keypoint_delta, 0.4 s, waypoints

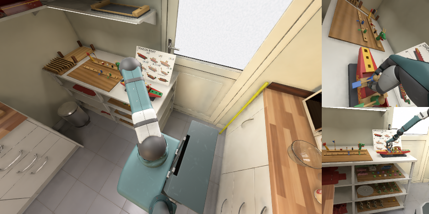R -270 755 790, 2 100 -2, -34 3 94, 6, tips 15 31 124, 16 60 126, 7 45 62. Base. Head -65 55. Camera 1671, 0 82 57, 100 0 0

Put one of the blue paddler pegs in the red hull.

R500500500502500493497500507t500494500i500507499m500500501 B500500500
